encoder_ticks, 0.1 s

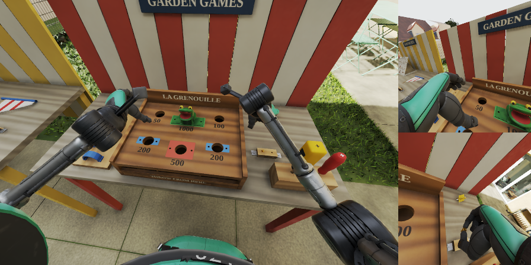R joints 36 14 -36 102 -9 -104 62, 540 -135 914, 5 -5 -100, 83 -56 7, 1, tips 17 34 107, 19 56 108, 7 43 71, -10 41 62, -21 39 57. L joints 2 51 -12 143 -5 -80 94, 468 258 1010, 60 -15 -78, -64 -68 -35, 84, tips 15 3 124, 21 -96 125, 4 -96 125, -12 -97 122, -28 -97 106. Torso joints 282. Base. Head 8 45. Camera 117 11 1333, 64 10 -76, 14 -99 -1
2461,2206,1643,3208,1946,869,2748,1,17,34,107,19,56,108,7,43,71,-10,41,62,-21,39,57,2071,2629,1913,3672,1996,1137,3121,84,15,3,124,21,-96,125,4,-96,125,-12,-97,122,-28,-97,106,282,0,0,2048,2139,2555

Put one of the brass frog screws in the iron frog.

2487,2192,1608,3185,1988,922,2708,0,18,35,106,19,54,108,7,43,71,-10,41,62,-21,39,58,2071,2629,1913,3671,1996,1138,3121,84,15,3,124,21,-97,125,4,-96,125,-12,-96,122,-28,-97,106,282,0,0,2048,2139,2554
